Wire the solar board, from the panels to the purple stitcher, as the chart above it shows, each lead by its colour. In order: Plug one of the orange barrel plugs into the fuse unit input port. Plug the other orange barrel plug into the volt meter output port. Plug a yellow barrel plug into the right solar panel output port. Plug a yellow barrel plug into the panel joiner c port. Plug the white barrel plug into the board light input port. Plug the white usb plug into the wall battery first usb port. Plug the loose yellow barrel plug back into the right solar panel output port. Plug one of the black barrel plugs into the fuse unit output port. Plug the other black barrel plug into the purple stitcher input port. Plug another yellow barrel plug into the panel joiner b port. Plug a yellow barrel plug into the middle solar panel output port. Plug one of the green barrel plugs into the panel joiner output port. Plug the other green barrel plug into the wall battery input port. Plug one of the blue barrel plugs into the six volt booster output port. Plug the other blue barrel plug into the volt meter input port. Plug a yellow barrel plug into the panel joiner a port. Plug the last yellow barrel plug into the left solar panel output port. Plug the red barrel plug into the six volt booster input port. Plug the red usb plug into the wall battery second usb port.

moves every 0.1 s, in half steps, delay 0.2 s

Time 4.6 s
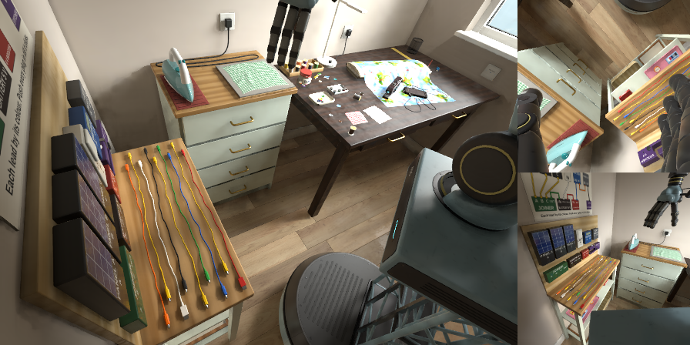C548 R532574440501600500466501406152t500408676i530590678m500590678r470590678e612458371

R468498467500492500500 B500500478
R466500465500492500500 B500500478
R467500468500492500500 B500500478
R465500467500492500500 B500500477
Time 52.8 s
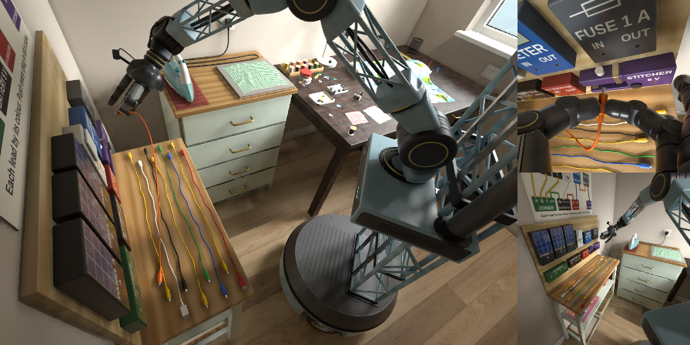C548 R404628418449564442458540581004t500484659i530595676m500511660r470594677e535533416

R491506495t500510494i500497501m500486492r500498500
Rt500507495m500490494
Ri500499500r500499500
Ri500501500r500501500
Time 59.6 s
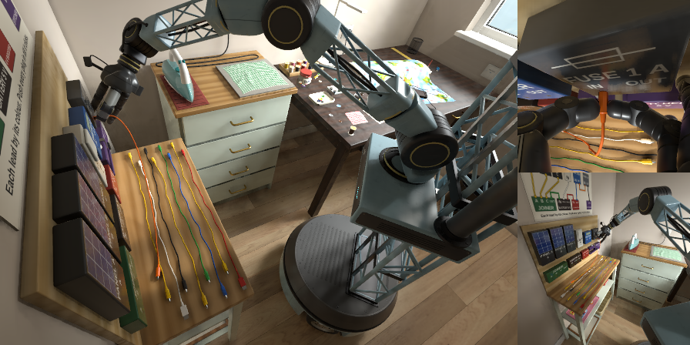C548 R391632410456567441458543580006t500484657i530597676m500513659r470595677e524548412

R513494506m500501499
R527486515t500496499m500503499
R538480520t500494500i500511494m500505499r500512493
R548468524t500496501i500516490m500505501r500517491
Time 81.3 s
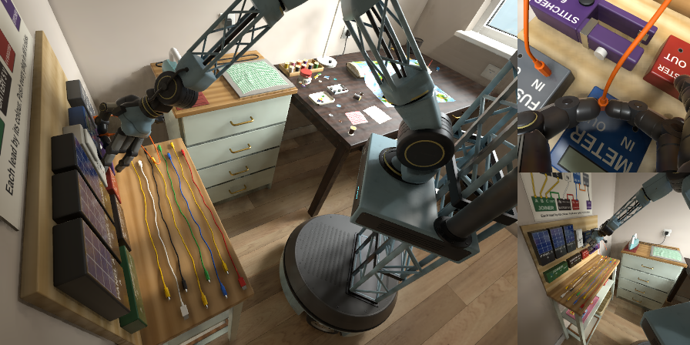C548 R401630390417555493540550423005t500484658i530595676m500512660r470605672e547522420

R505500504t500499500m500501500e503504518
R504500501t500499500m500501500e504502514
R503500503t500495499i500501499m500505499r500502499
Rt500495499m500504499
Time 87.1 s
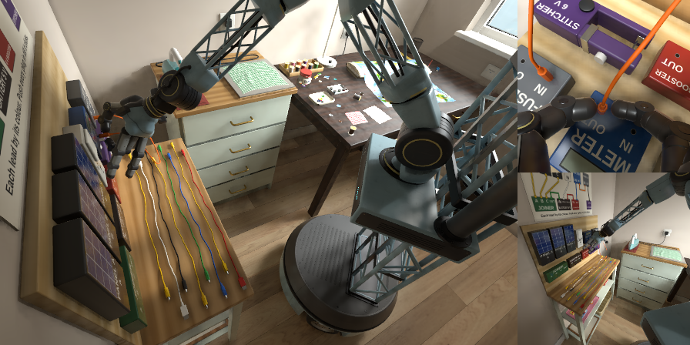C548 R402631392417555493540550423012t500481658i530624657m500517660r470622660e548524427

Rt500501499i500498501m500497498
Rt500506496i500496503m500489493r500499501
Rt500512493i500493506m500483489r500495504
Rt500513493i500492506m500481489r500492506
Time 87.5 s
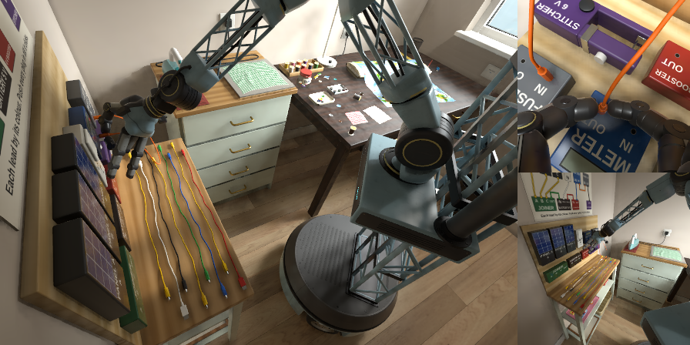C548 R402631392417555493540550423009t500482658i530624658m500514660r470622659e548524427

R500498500t500513493i500492506m500481489r500491507
R500498497i500492506r500492506
R498498496i500492505r500492505
R494498495i500492505r500493504
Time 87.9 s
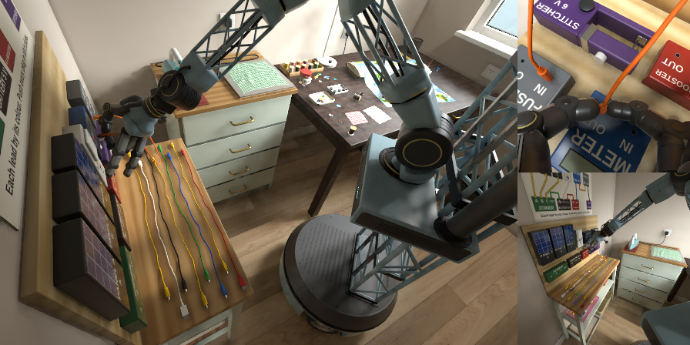C548 R402631392417555493540550423005t500484657i530616664m500512659r470615665e548524427

R490498494i500492505r500494503
R487500491t500512494i500492505r500493504
R485502493i500492505r500492504
R487502494i500491504
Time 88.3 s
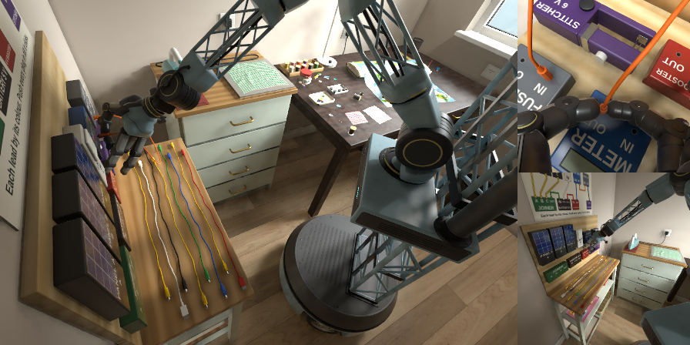C548 R401631391417555493540550423005t500484656i530605671m500513659r470605671e547524426

R488502492i500494503r500495502
Ri500495502r500496502
R494500492
R500498494
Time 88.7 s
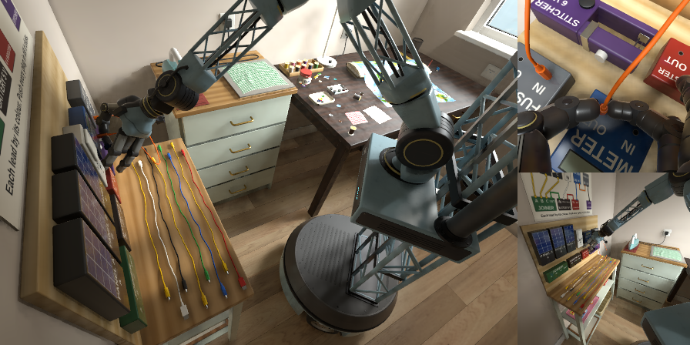C548 R401631391417555493540550423005t500484656i530597675m500513658r470598675e546525426

R501498496
R503498500
hold
hold
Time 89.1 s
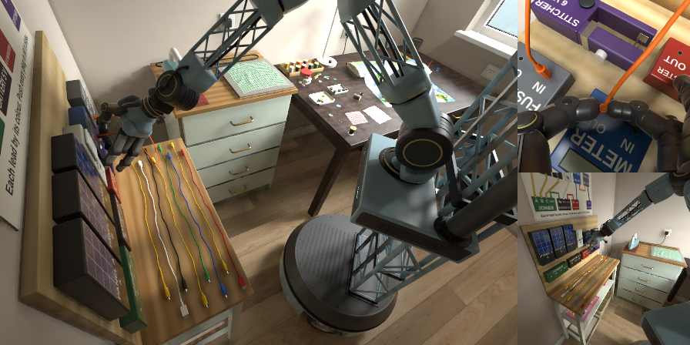C548 R401631391417555493540550423005t500484657i530594676m500513659r470595676e547524426

Rt500509495m500485492
Rt500503499m500494498
Rt500499500m500499500
Rm500501500
Rt500499499
Rm500501499
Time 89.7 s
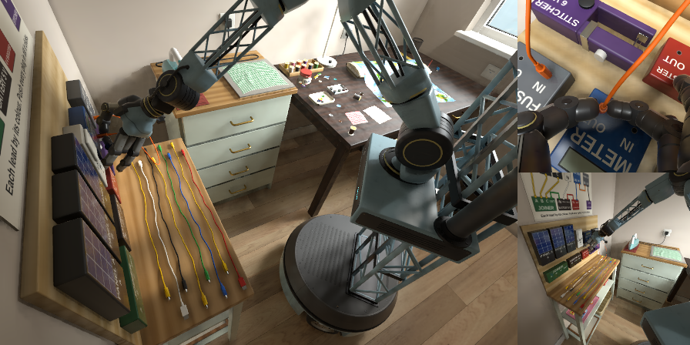C548 R401631391417555493540550423009t500482657i530594676m500514660r470595676e547524426

Rt500497499m500502499
Rt500495500i500510495m500506499r500510495
Rt500495501i500519489m500506501r500517491
Rt500497501i500520488m500504501r500519489
Rt500500501i500519487r500516489
R500498500i500513491r500507495
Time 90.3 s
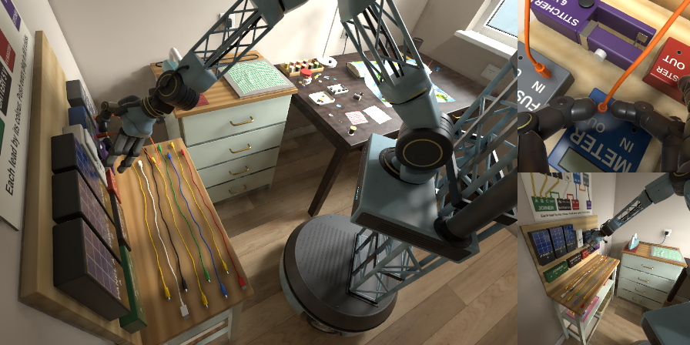C548 R401631391417555492540550423018t500478657i530603672m500519659r470603672e547524426

Ri500508494r500510491
R507496504i500504497
R516492509i500501499
R529484515i500503497
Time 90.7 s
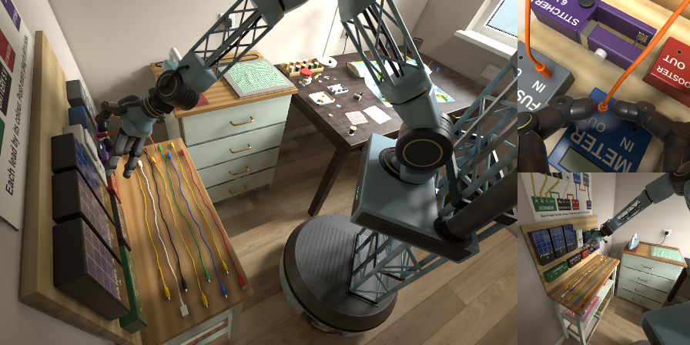C548 R401631391417555493540550423019t500478658i530623658m500520660r470618662e547524426

R540478521i500502498
R550464528r500501500
R556454530i500503497e561460524
R548460524e554466520
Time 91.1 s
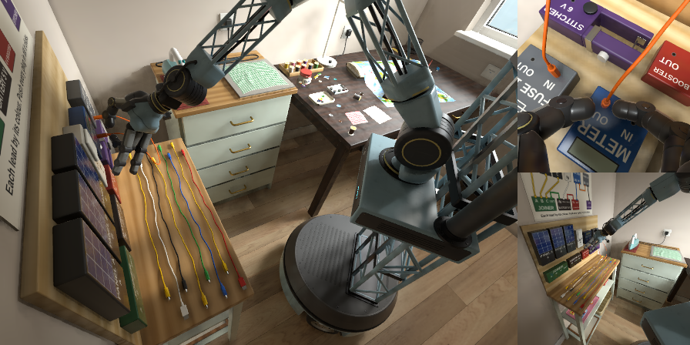C548 R408627394417555493540550423019t500478658i530622659m500520660r470624657e556518430

R532472518e537476509
R513488509e520488501
R503496503e506496500
hold
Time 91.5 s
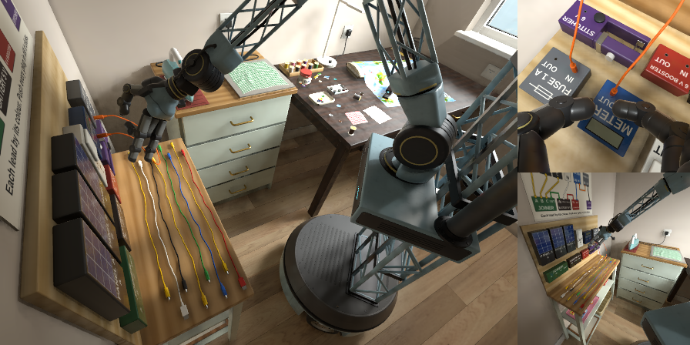C548 R417620399417555493540550423019t500478658i530622659m500520660r470625657e563513433

R500500500
hold
hold
R499500502
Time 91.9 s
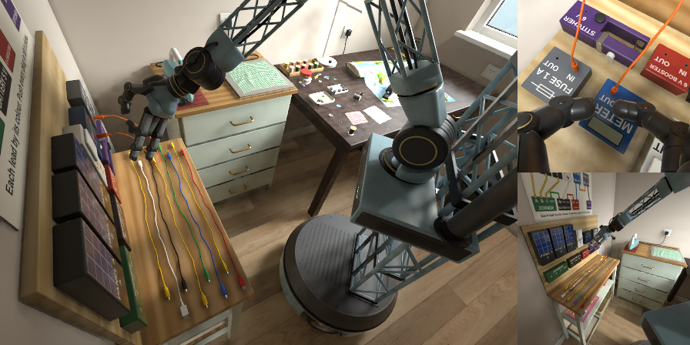C548 R417619399417555493540550423019t500478658i530622659m500520660r470625657e564513433

hold
hold
hold
R508500507504498501500t500498500m500502500
R515504513508498499500
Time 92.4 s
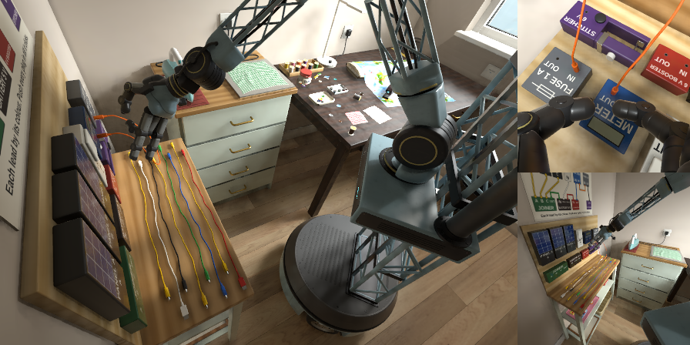C548 R417619399417555493540550423019t500478658i530622659m500520660r470625657e564513433

R525508520516498500500t500498500
R534512525520496501500
R542514534527494502500e521492513
R544518538533494502500e519492509
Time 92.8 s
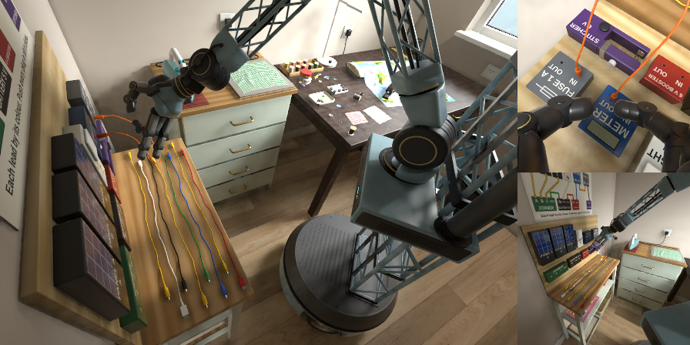C548 R422621403417555497542558430023t500476658i530622659m500522660r470625657e567511433

R536522534536496502500
R526522528537496503500
R514522523538494502500
R507522519537494500500
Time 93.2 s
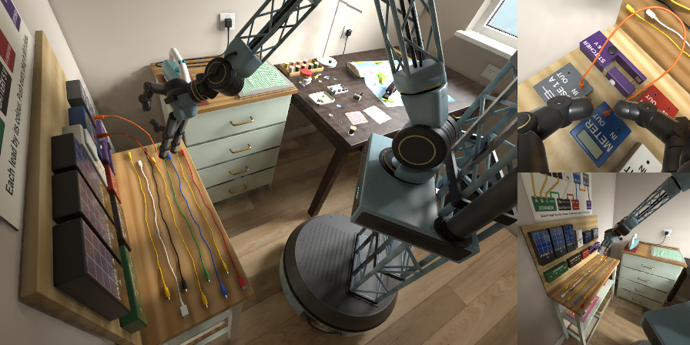C548 R430624410416554506543573446023t500476658i530622659m500522660r470625657e569510433

R502522515535496499500
R502524515535498499500
R501524517538498499500
R501524517538498499500
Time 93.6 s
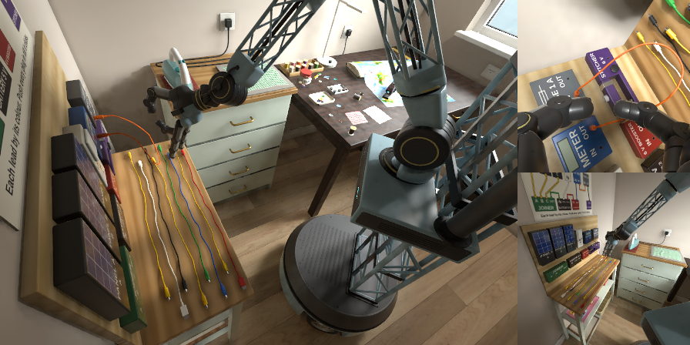C548 R431630415415550518545585473023t500476658i530622659m500522660r470625657e565509426

R501524517537498497500
R501524520536498495500
R501524520536498495500
R501526520535498493500
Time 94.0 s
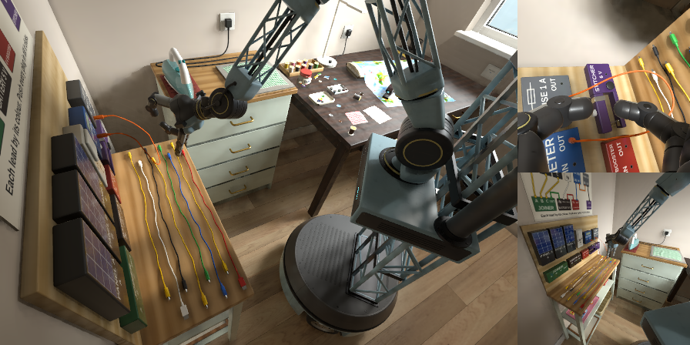C548 R432635420416545529547588500023t500476658i530622659m500522660r470625657e558512419

R501528520536498492500
R503528521535498491500
R502530523536500489500
R500530524535500488500
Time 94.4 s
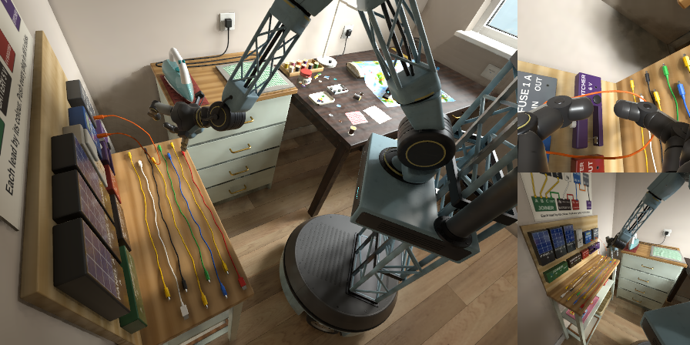C548 R432640424417541539552582524023t500476658i530622659m500522660r470625657e551515413

R502530523533500486500
R505530525531500482500
R502532525531498479500e473520464
R500534527530498478500
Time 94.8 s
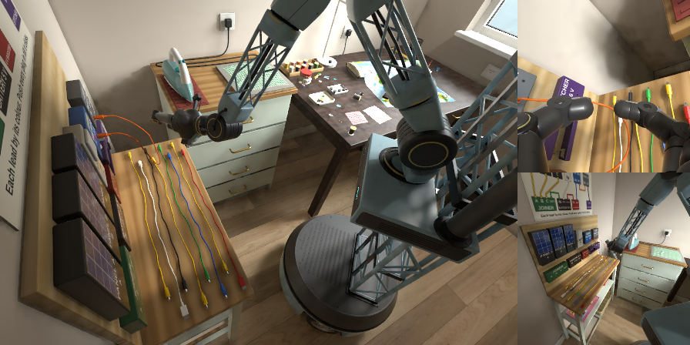C548 R432647430422539548560567544023t500476658i530622659m500522660r470625657e545520407

R500534527527498475500
R500532527525498474500
R500532527522498472500
R499534526519496469500
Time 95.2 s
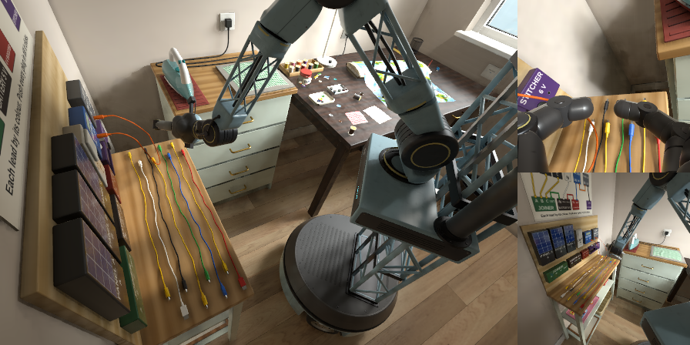C548 R433653435427541554568547556023t500476658i530622659m500522660r470625657e541523402

R498532527516494469500
R498532527515494468500
R498532527513494466500
R497530524510492467500
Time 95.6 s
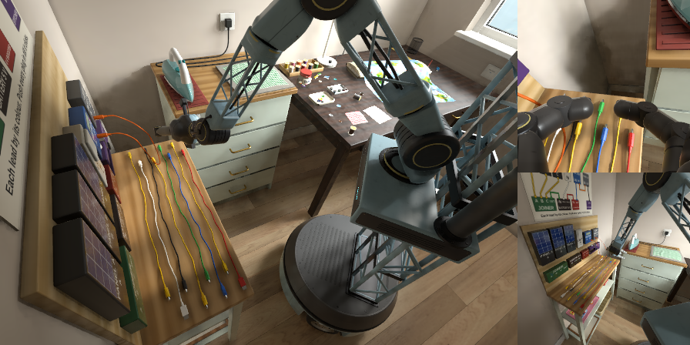C548 R432662442436550558574519565023t500476658i530622659m500522660r470625657e536528397

R493528523509490468500
R487530518508492470500e482520490
R473530503505494476500
R460528491503494481500
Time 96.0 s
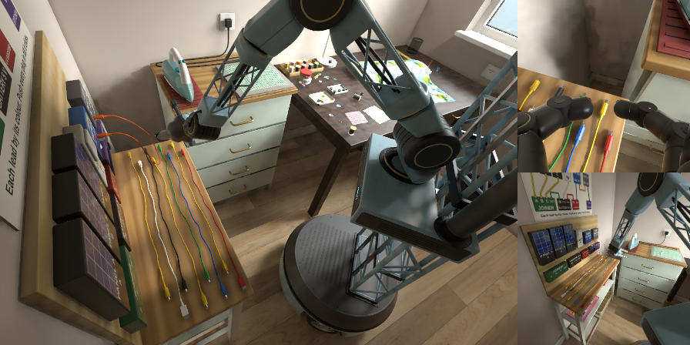C548 R431669447446560559571496570023t500476658i530622659m500522660r470625657e533532394

R445526478502496489500
R428526467501498496500
R422526459
R421526457
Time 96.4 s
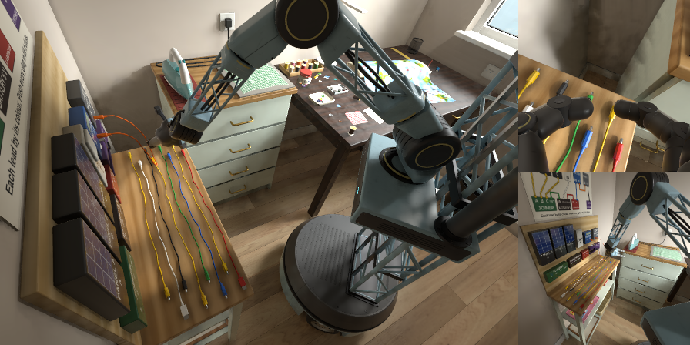C548 R419675443450564559569488572023t500476658i530622659m500522660r470625657e526541390

R419526456500498500500
R421526457e465566504
R431522464e471560515
R444516473e478550510
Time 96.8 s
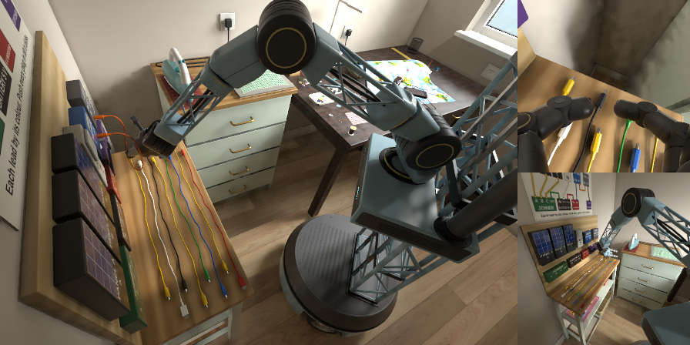C548 R402681433451564558568487572023t500476658i530622659m500522660r470625657e518554389

R462510480
R476506487
R490502494
hold
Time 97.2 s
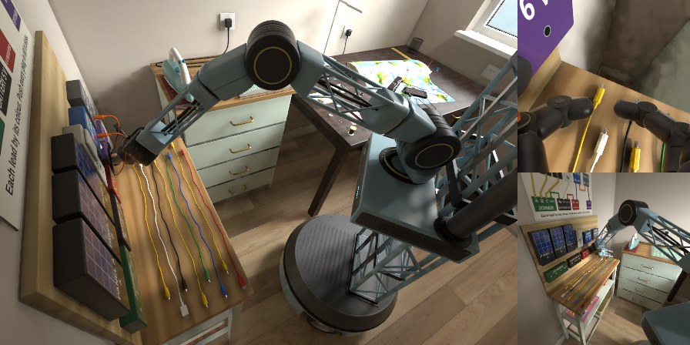C548 R393683429450564558568488572023t500476658i530622659m500522660r470625657e515562390

hold
hold
hold
R498504506
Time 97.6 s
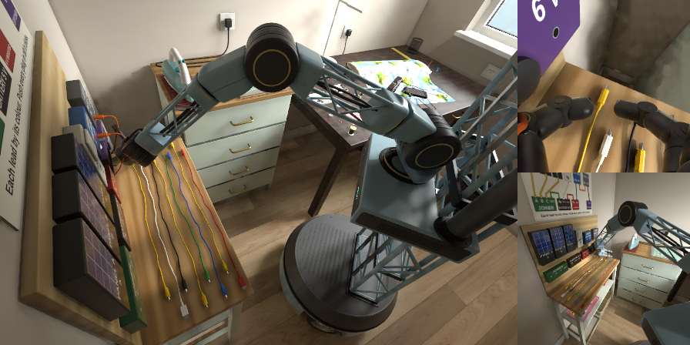C548 R392684428450564558568488572023t500476658i530622659m500522660r470625657e514563390

R494510510
R487518518499502502500
R484524521
R486524519499502502500
R491522513499500502500
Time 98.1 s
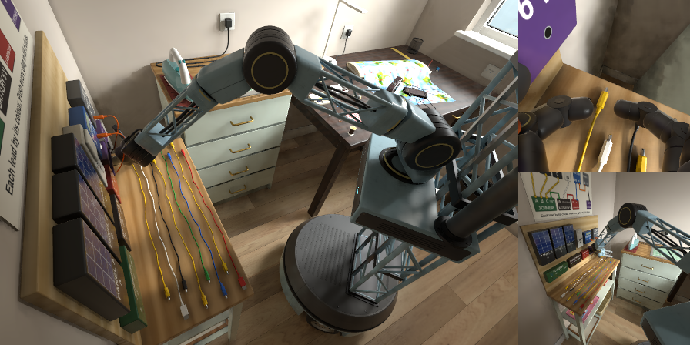C548 R390686431450564558569489571023t500476658i530622659m500522660r470625657e513568392

R495518506
R500518503r500499501
R500516500r500499501
R500510500
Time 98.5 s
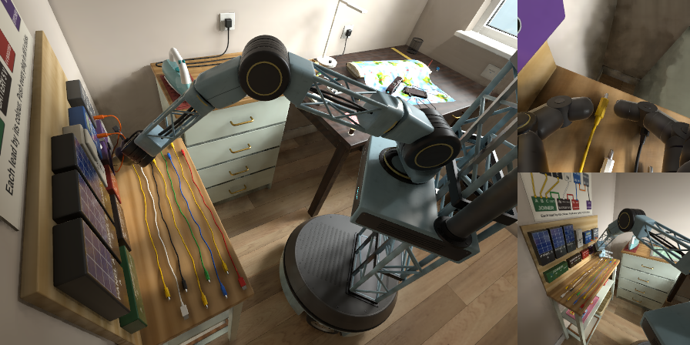C548 R389691433450564558569489571023t500476658i530622659m500522660r470626656e511572393

R498508499
R498506499r500496503
Rr500495504
hold
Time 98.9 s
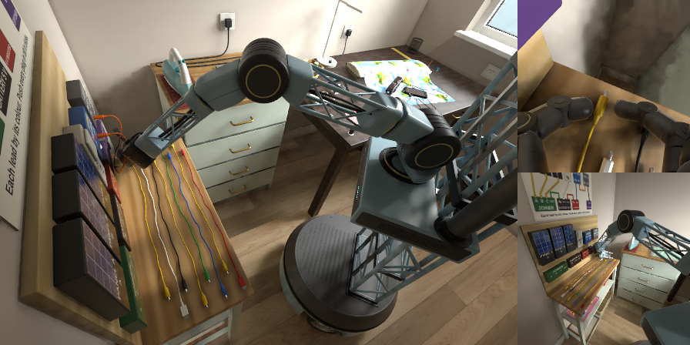C548 R389692434451564559569488571023t500476658i530622659m500522660r470628653e511572393

hold
R498506499t500503500i500502498m500497500r500497503
Rt500505500m500495500
R498508499r500497503
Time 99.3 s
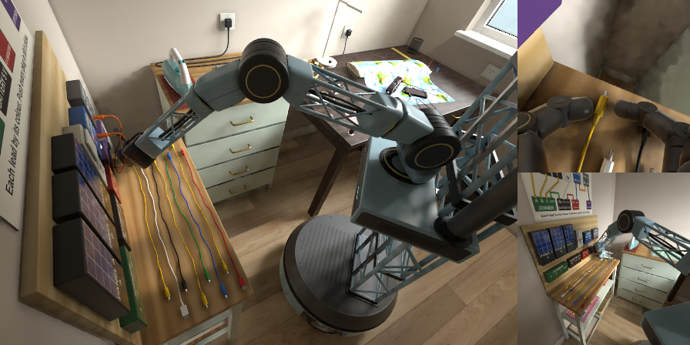C548 R389692434450564558569488572023t500476658i530622659m500522660r470627654e511572393

R500510500t500504500i500503497m500495500
Rm500495500
Rt500503500m500495500
Rm500495500
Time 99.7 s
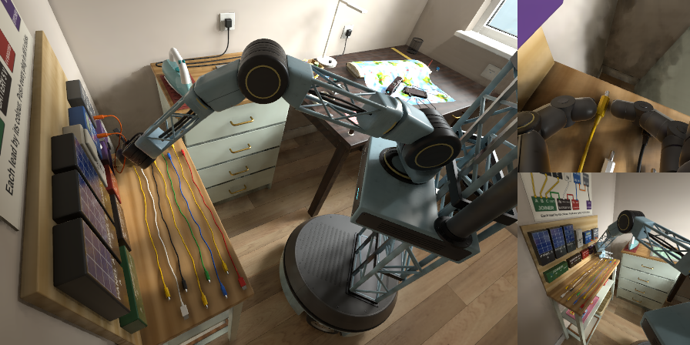C548 R389693434450564558569488572013t500480657i530621660m500516660r470629653e511573393

R501508498t500504500m500495500
R501502498t500499501m500499500
R500494500t500504498i500502498m500492495r500495505
R500486500t500510495i500499501m500484490r500492507
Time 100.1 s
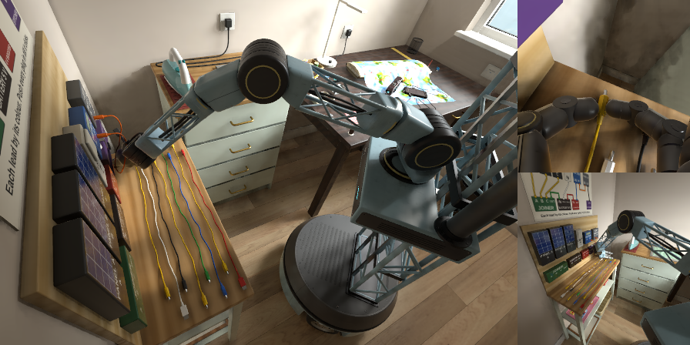C548 R389693433450564558569488572006t500483657i530621661m500512661r470629653e511572393

R500480500t500513493i500495504m500480487
R504474501t500512493i500493506m500482489r500493506
R510468506t500509495i500491507m500486493r500492506
R521462510t500507496i500492506m500490495r500492506
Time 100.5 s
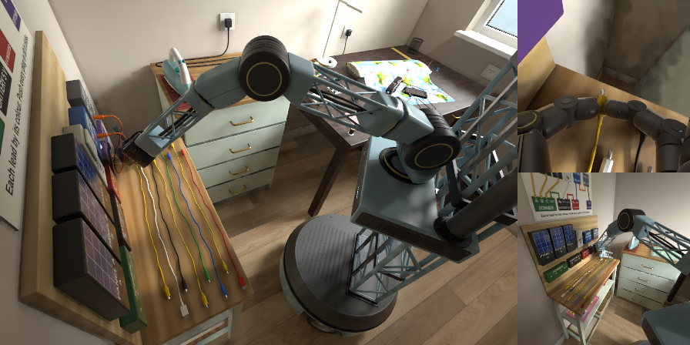C548 R389690433450564558569489572004t500483658i530618663m500510659r470622659e512570392

R534462513r500492506
R549460516r500492505e527436508
R564460521r500492505
R574460525t500508496m500488494r500492505
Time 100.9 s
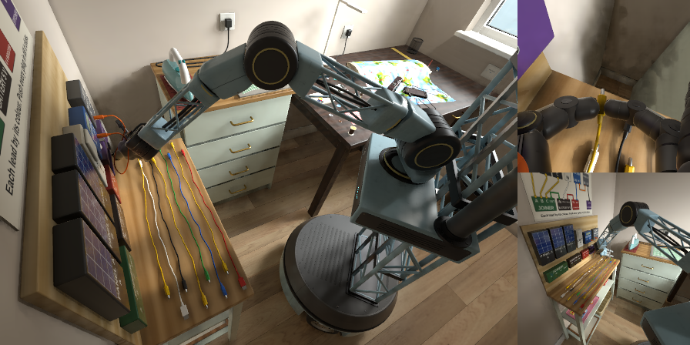C548 R395682436449564558569490572004t500483658i530609670m500510660r470612666e517558393

R580460524t500510495m500486492r500492504
R581460520t500511494m500484491r500492504
R583460517t500513493m500482489r500493504
R583462514t500514492m500480487e546434505
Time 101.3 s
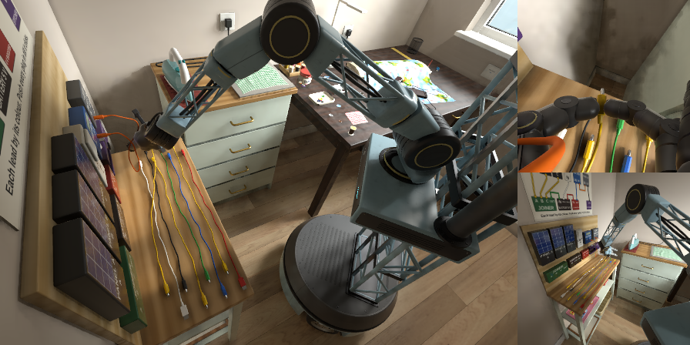C548 R411673441449564558569490572004t500483659i530608670m500510660r470602672e525542393

R580464511t500515491m500478485r500495503
R573466511m500477485
R563472507
R537484506
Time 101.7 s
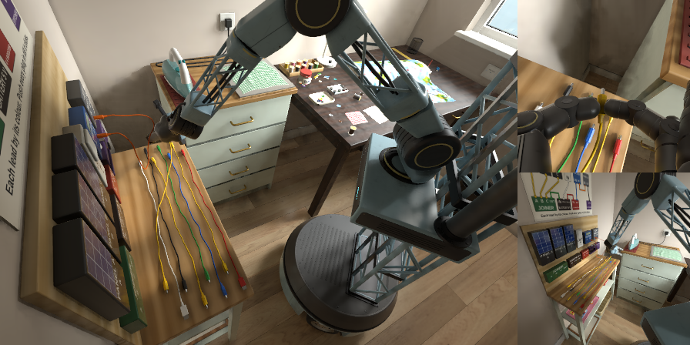C548 R426666443449564558569490572004t500483659i530608670m500510661r470597675e533531393

R513496503
Rt500514491i500499500m500479486
Rt500511494i500498501m500484491r500498501
Rt500508495m500488493
